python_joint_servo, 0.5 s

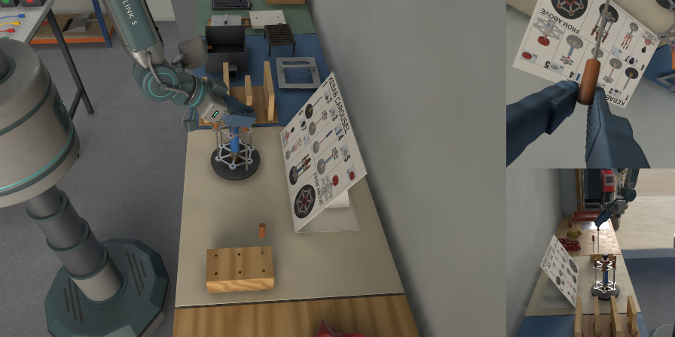R joints 38 48 121 -41 -42 10, 571 -279 361, 77 -4 -63, 7 100 1, 14. Torso joints 531. Base. Camera 281 -894 944, 29 59 -75, 90 -44 1
arm.servo_j([0.656, 0.833, 2.119, -0.710, -0.737, 0.175])
arm.gripper.move(0.014)
torso.move(0.531)
base.move(0.000, 0.000, 0.000)

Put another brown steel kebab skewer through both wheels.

arm.servo_j([0.459, 0.750, 2.109, -0.740, -0.659, 0.271])
arm.gripper.move(0.000)
